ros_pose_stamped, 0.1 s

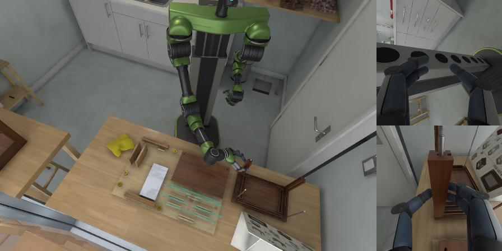R 673 183 966, 36 85 -38, 93 -35 10, 23, tips 0 -20 145, 12 21 146, -12 19 146. L -12 189 811, -84 -21 -50, 42 33 -84, 41, tips 0 30 146, 12 -29 146, -12 -29 147. Base. Camera 1104 -230 2038, -55 6 -83, 2 100 6
right_pose: {position: {x: 0.6729, y: 0.1829, z: 0.9659}, orientation: {x: -0.667, y: -0.497, z: -0.478, w: 0.282}}
right_gripper: {position: 0.0228}
right_thumb: {thumb_x: 0.0000, thumb_y: -0.0199, thumb_z: 0.1449}
right_index: {index_x: 0.0115, index_y: 0.0210, index_z: 0.1458}
right_middle: {middle_x: -0.0115, middle_y: 0.0190, middle_z: 0.1456}
left_pose: {position: {x: -0.0123, y: 0.1886, z: 0.8112}, orientation: {x: -0.457, y: -0.736, z: 0.357, w: 0.349}}
left_gripper: {position: 0.0414}
left_thumb: {thumb_x: 0.0000, thumb_y: 0.0299, thumb_z: 0.1457}
left_index: {index_x: 0.0115, index_y: -0.0285, index_z: 0.1462}
left_middle: {middle_x: -0.0115, middle_y: -0.0287, middle_z: 0.1466}
base: {forward: 0.0000, left: 0.0000, turn_left: 0.000}

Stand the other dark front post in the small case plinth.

right_pose: {position: {x: 0.6729, y: 0.1828, z: 0.9645}, orientation: {x: -0.668, y: -0.497, z: -0.478, w: 0.281}}
right_gripper: {position: 0.0275}
right_thumb: {thumb_x: 0.0000, thumb_y: -0.0229, thumb_z: 0.1449}
right_index: {index_x: 0.0115, index_y: 0.0240, index_z: 0.1458}
right_middle: {middle_x: -0.0115, middle_y: 0.0220, middle_z: 0.1456}
left_pose: {position: {x: -0.0122, y: 0.1890, z: 0.8113}, orientation: {x: -0.457, y: -0.736, z: 0.357, w: 0.349}}
left_gripper: {position: 0.0409}
left_thumb: {thumb_x: 0.0000, thumb_y: 0.0297, thumb_z: 0.1457}
left_index: {index_x: 0.0115, index_y: -0.0286, index_z: 0.1461}
left_middle: {middle_x: -0.0115, middle_y: -0.0284, middle_z: 0.1465}
base: {forward: 0.0000, left: 0.0001, turn_left: 0.000}
